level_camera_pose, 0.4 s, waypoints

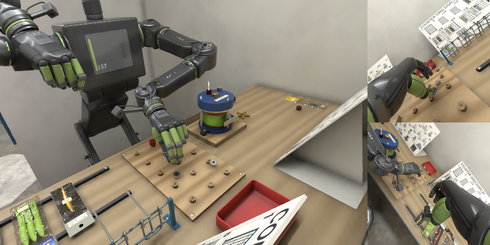R -278 164 467, 0 100 0, 92 0 -40, 13, tips 18 27 106, 18 67 108, 6 43 74, -10 40 66, -22 39 60. L -52 353 439, 26 83 -49, -42 56 72, 34, tips 15 -19 125, 24 -67 125, 7 -67 125, -10 -40 66, -21 -39 59. Base. Camera 408, -3 49 87, 100 7 0
R430541367500600500592500460013t500500500i500500500m500500500r500500500l500500500 L487588360526583451458556572034t500500500i500500500m500500500r500500500l500500500 B500500500

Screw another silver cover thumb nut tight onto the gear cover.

R430541367500600500592500460014t500499500i500501500l500500499 L489586356507599490437512576026t501492499m500499500l499500499
